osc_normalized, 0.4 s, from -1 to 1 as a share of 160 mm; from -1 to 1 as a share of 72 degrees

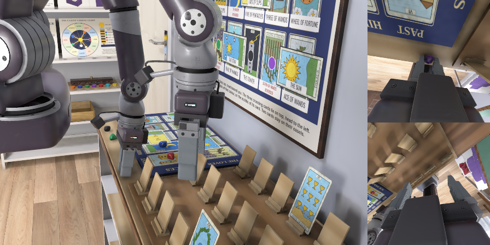R 324 -366 211, -1 0 -100, -49 -87 0, 94. L 278 -6 25, -15 1 -99, -2 -100 0, 24. Base. Camera 109 -901 481, 33 88 -34, 94 -34 2

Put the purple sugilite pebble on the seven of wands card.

[-0.002, 0.001, 0.001, 0.000, 0.000, 0.000, -1.00, 0.230, 0.238, 0.245, -0.010, -0.011, 0.005, 0.70, 0.000, 0.000, 0.000]
